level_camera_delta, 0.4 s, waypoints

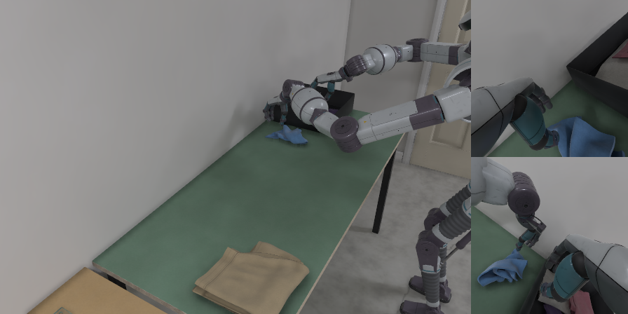R 416 879 2006, -22 97 10, -88 -24 41, 35, tips 22 30 153, 30 86 155, 5 86 155. L 195 991 1987, -1 100 2, 70 2 -72, 54, tips 21 -20 153, 30 -95 155, 6 -95 155. Base. Camera 1905, -1 52 85, 100 2 0

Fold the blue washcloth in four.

R500500500500500500499t500500500i500501500m500500500 L534498514499445500499t501499501i499501500m500500500 B500500500
